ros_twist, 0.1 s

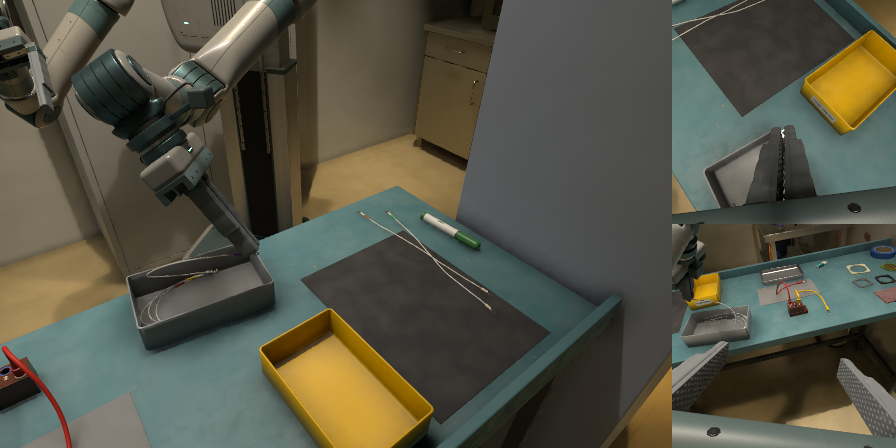R 645 -126 226, 64 57 -51, 54 -81 -23, 128. L 739 336 121, -1 57 -82, 93 30 20, 3. Camera 1178 566 505, -79 -18 -58, -23 97 2

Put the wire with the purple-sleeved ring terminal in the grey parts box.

right_twist: {linear: {x: 0.000, y: 0.000, z: 0.000}, angular: {x: 0.00, y: 0.00, z: 0.00}}
right_gripper: {position: 0.128}
left_twist: {linear: {x: -0.020, y: -0.037, z: -0.085}, angular: {x: 0.08, y: -0.13, z: 0.52}}
left_gripper: {position: 0.000}
